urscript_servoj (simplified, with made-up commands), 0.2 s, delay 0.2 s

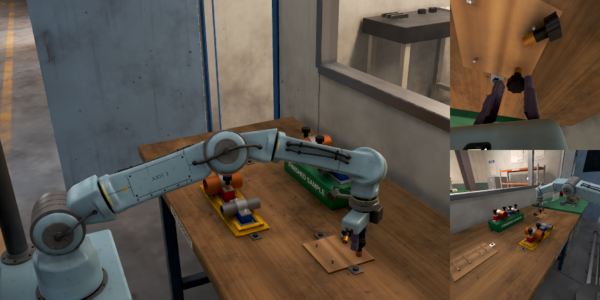R joints 5 70 -31 40 3 90 7, 747 -175 51, -1 -1 -100, 85 53 -1, 35. Torso joints 532. Base. Camera 99 -1048 774, 30 86 -41, 93 -35 -6
servoj([0.0850, 1.2169, -0.5473, 0.7036, 0.0535, 1.5677, 0.1159])
rq_move(130)
set_torso([0.532])
set_base([0.000, 0.000, 0.0000])

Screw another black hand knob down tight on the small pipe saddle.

servoj([0.0869, 1.2170, -0.5475, 0.7000, 0.0518, 1.5716, 0.1140])
rq_move(193)
